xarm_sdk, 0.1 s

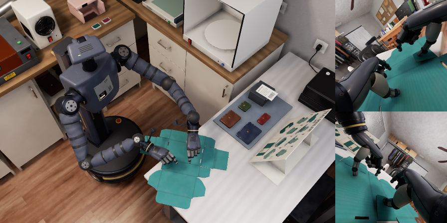R 652 -89 849, 69 3 -72, 72 3 69, 31, tips 16 16 124, 15 81 125, 6 44 75, -10 40 67, -22 39 60. L 710 3 833, 21 -31 -93, -50 78 -38, 42, tips 14 -8 125, 15 -87 125, 6 -44 75, -10 -40 66, -21 -39 60. Base. Camera 1077 -697 2418, -34 46 -82, 82 57 -1
right.set_servo_cartesian([652.0, -89.0, 849.1, 136.1, 0.2, 92.3])
right.set_gripper_position(278)
right.move_thumb(15.5, 15.7, 124.4)
right.move_index(15.4, 80.5, 125.3)
right.move_middle(6.0, 43.7, 74.5)
right.move_ring(-9.8, 40.2, 66.5)
right.move_little(-21.6, 39.2, 60.1)
left.set_servo_cartesian([709.9, 2.9, 832.9, -157.9, 0.5, -147.1])
left.set_gripper_position(372)
left.move_thumb(14.3, -8.3, 124.9)
left.move_index(14.9, -86.7, 125.4)
left.move_middle(6.0, -43.8, 74.5)
left.move_ring(-9.6, -40.4, 66.3)
left.move_little(-21.3, -38.8, 59.7)
base.move(0.0, 0.0, 0.0)

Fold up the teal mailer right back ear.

right.set_servo_cartesian([641.1, -94.5, 872.9, 136.0, 0.2, 92.2])
right.set_gripper_position(285)
right.move_thumb(16.0, 15.6, 124.4)
right.move_index(15.5, 80.6, 125.3)
right.move_middle(6.8, 43.7, 74.1)
right.move_little(-21.4, 39.2, 60.2)
left.set_servo_cartesian([709.3, 2.9, 828.8, -157.9, 0.3, -147.0])
left.set_gripper_position(412)
left.move_thumb(17.4, -3.3, 124.7)
left.move_index(14.8, -86.9, 125.4)
left.move_middle(6.0, -43.9, 74.6)
left.move_ring(-9.6, -40.4, 66.4)
left.move_little(-20.7, -38.7, 59.2)
